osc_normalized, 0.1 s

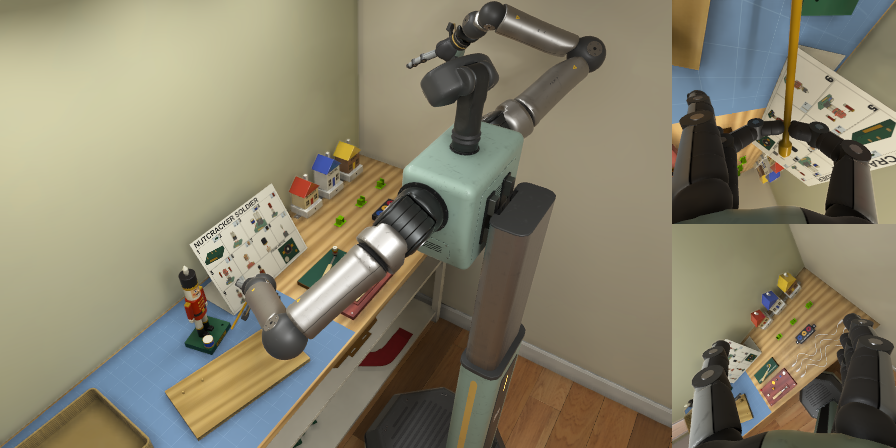R 401 -482 630, 63 -11 -77, -58 -73 -36, 126, tips 0 -75 145, 23 74 147, 0 74 147, -23 74 147. L 585 271 118, 60 -31 -74, 80 32 51, 3, tips 0 14 128, 23 -88 141, 0 -7 130, -23 -82 143. Base. Camera -367 1024 1366, 48 -60 -64, -80 -60 -4

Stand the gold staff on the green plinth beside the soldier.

[0.000, 0.000, 0.000, 0.000, 0.000, 0.000, -1.00, 0.000, 0.000, 0.000, 0.000, 0.000, 0.000, 0.000, 0.000, 0.000, 0.000, 0.000, 0.000, 0.008, 0.035, 0.019, -0.080, -0.057, 0.098, 1.00, 0.000, 0.000, 0.000, 0.000, 0.000, 0.000, 0.000, 0.000, 0.000, 0.000, 0.000, 0.000, 0.000, 0.000, 0.000]
